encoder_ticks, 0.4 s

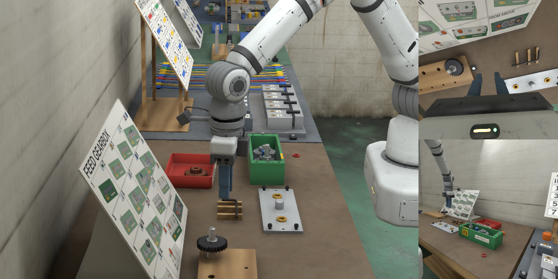R joints -39 34 94 0 52 43, 502 357 117, -1 0 -100, -7 -100 0, 28. Torso joints 525. Base. Camera 408 1660 672, 9 -94 -33, -99 -10 1
1605,2440,3122,2048,2635,2539,28,525,0,0,2048

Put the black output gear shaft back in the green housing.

1544,2542,2945,2049,2703,2522,28,525,0,0,2048
